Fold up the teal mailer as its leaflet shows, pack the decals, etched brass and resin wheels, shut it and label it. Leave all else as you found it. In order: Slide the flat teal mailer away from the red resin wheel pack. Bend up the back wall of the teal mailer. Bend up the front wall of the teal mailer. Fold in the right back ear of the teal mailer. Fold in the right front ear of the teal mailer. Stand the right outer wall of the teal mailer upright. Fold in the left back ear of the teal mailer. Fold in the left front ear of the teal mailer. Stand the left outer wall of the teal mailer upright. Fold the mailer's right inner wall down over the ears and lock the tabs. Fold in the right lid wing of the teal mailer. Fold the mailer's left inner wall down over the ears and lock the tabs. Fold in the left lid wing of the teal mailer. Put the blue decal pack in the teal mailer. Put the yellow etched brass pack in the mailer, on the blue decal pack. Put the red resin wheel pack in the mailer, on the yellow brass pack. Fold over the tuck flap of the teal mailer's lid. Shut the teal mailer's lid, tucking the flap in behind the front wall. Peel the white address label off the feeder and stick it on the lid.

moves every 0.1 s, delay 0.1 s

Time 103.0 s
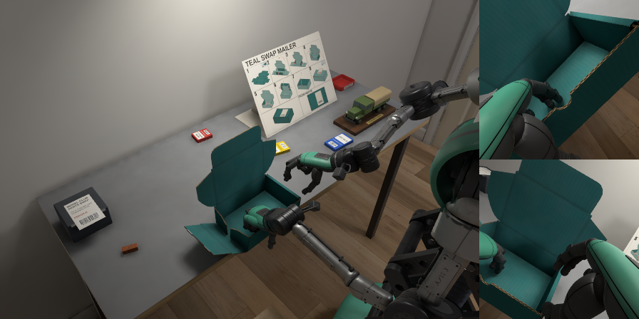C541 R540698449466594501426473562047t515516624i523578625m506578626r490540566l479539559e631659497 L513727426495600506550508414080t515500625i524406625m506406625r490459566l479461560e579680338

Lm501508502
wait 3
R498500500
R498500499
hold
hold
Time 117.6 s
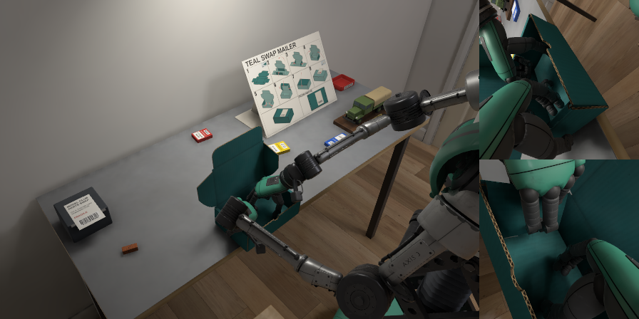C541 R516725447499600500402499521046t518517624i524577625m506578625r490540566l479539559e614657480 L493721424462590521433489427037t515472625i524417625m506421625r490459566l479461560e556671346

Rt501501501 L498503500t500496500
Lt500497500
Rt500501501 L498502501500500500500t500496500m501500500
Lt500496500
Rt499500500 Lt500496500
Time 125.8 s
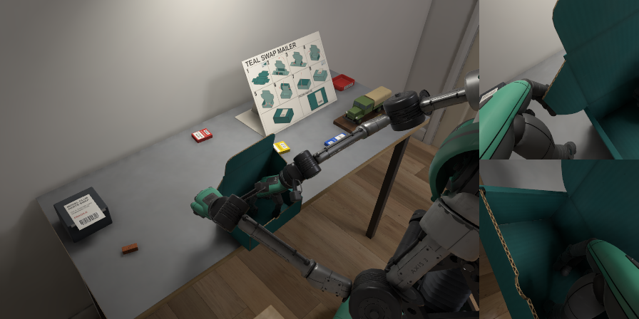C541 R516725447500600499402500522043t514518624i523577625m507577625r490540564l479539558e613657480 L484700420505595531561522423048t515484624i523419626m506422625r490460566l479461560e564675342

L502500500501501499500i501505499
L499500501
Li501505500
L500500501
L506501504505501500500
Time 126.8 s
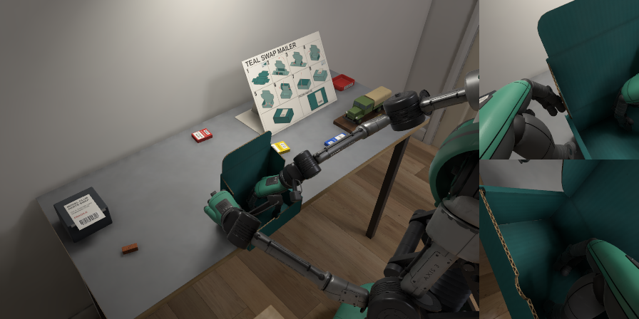C541 R516725447500600499402500522043t514518624i523577625m507577625r490540564l479539558e613657480 L491700424508587549558536427045t515484624i523425625m506422625r490460566l479461560e572679343

L505505520511502504500i501498500
L502505521511501506500
L498505521511501507500i501496500
L495505521510500507500
L491506520509500507500i501496500
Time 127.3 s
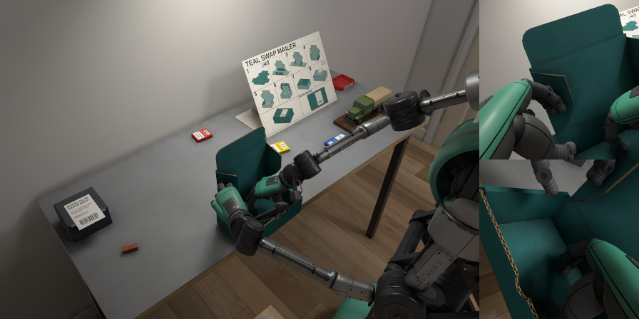C541 R516725447500600499402500522043t514518624i523577625m507577625r490540564l479539558e613657480 L493702435502576565552555434045t515484624i524425625m506423625r490460566l479461560e576682351

L490506519507500506500
L492504513504500504500i500497501m500498501
L497502506i500499500
L504499495497500498500i499501500m500495502
L510496487492500494500m501494502
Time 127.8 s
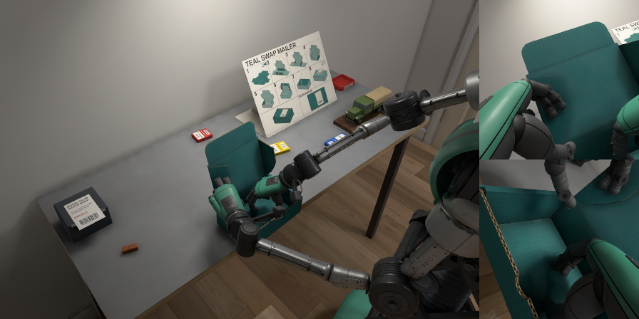C541 R516725447500600499402500522043t514518624i523577625m507577625r490540564l479539558e613657480 L490703441496570571548564440046t515484624i524421625m506426624r490460566l479461560e576683355

L512495482489499493500m501494501
L512496480487498494500e506498476
L511497478486498496500m500497500
L510497476486498498500m500501499
L511497474486499498500m500502499
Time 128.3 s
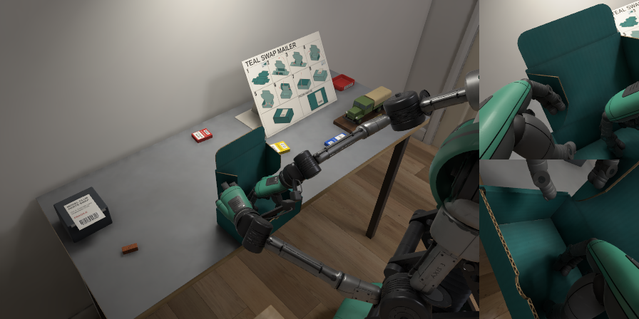C541 R516725447500600499402500522043t514518624i523577625m507577625r490540564l479539558e613657480 L497701430501583555554546430048t515484624i524423625m507419626r490460566l479461560e579682342

L511497473486500498500
L511497471486500498500m500502500
L511498472487501498500
L507499482491501499500
L502500493
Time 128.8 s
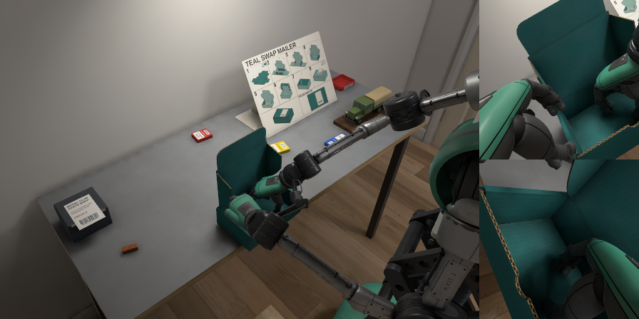C541 R516725447500600499402500522043t514518624i523577625m507577625r490540564l479539558e613657480 L503699415502594534555527421047t515484624i524422625m507422625r490460566l479461560e580678331

hold
hold
hold
hold
R502505503 L487498492493500500500t500506500i500495500m500495500
R502499506 L475494484486500501500t500511500i500489500m500489500
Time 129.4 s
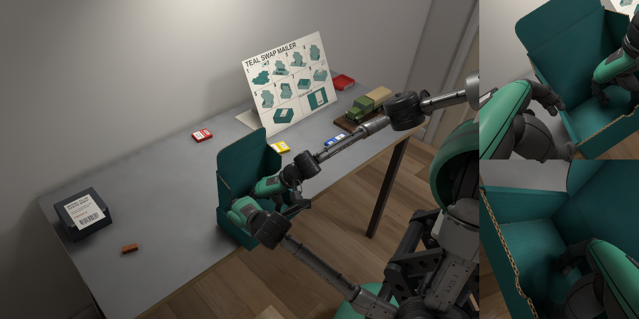C541 R516725447500600499402501522043t514519624i524578625m507577625r490540564l479539558e613657481 L502699413502595530555524420048t515484624i524422625m507422625r490460566l479461560e579677331

R498495509 L466491480485500502500t500516500i500484500m500484500
R493493510501501501500 L463491481488499502500t500513500i500487500m500487500
R490494511t500498500i500501500m500501501r500500502l500500501 L459491482492498502500
R487496512500502500500 L454489483495497502500
R485498514 L450489484497496502500
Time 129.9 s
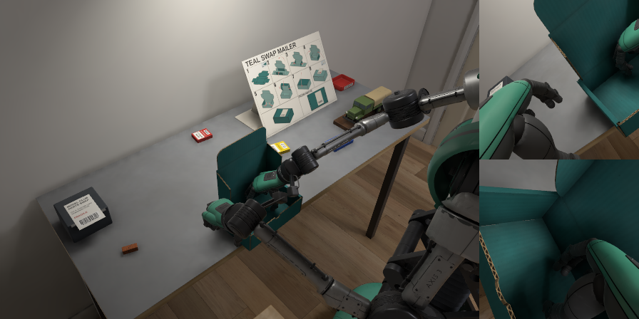C541 R513723452500600500403500523045t515517625i523577625m507577625r490540565l479539559e612655481 L484696403499599512556510418081t515501624i524405625m507405625r490460566l479461560e561669332

R484499515500502500500 L449490484498496502500e471486516
R484500515500502500500e489489494 L449490484498496502500
R486497513500502500500e488485496 L453490486498497502500
R494486505e494487505 L470493491498498502500
R504475495500501501500e502491513 L489497497
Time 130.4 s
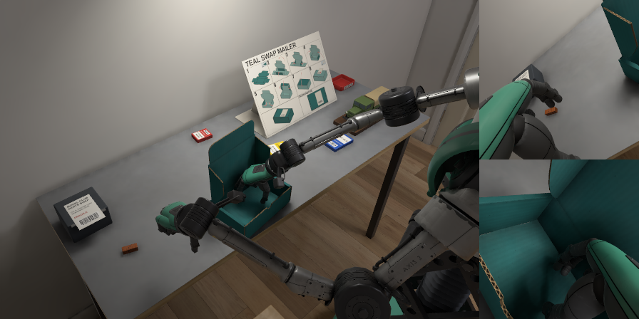C541 R506722459501600500403501526047t515516624i523578625m507578626r490540566l479539559e607650479 L458690396496600508561508421082t515501624i524405625m507405625r490460566l479461560e547661340

R511467491e506492519
R514462490500502501500t500498500i500502500m500502500
R520464488500503501500t500492500i500508500m500508500
R527467485501505501500t500487500i500513500m500513500
R536474481501507502500t500485500i500515500m500515500
